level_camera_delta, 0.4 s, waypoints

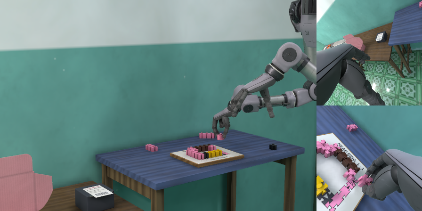R 286 522 2143, 0 100 -1, -73 0 68, 18, tips 14 30 124, 22 63 126, 5 64 125, -12 43 55, -28 40 51. L 308 301 1527, -2 100 -2, 97 1 -24, 96, tips 15 12 123, 26 -105 124, 5 -106 125, -16 -106 122, -40 -102 103. Base. Camera 611, 0 18 98, 100 1 0

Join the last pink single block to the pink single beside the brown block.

R479518499501527500485t505536484i498480493m500484493r500500500l500499500 L500500500500500500500 B500500500
